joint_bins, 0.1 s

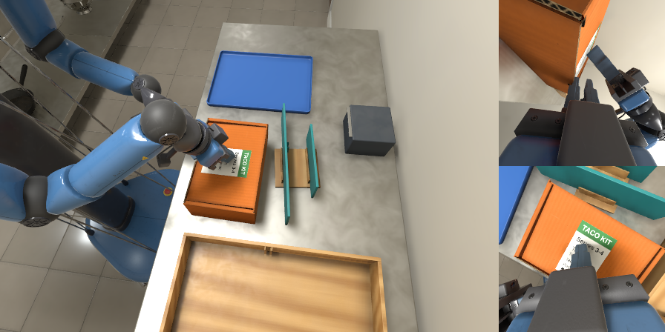R joints -26 8 111 5 -94 -11, 497 12 955, 34 27 -90, 63 -78 1, 0. L joints -17 -27 115 69 -27 28, 418 16 956, 73 -66 -19, 25 0 97, 13. Torso joints 722. Base. Camera 617 -295 1511, -10 46 -88, 99 14 -4

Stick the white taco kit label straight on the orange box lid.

126 124 132 127 128 130 1 128 128 128 128 128 128 38 128 128 128 128
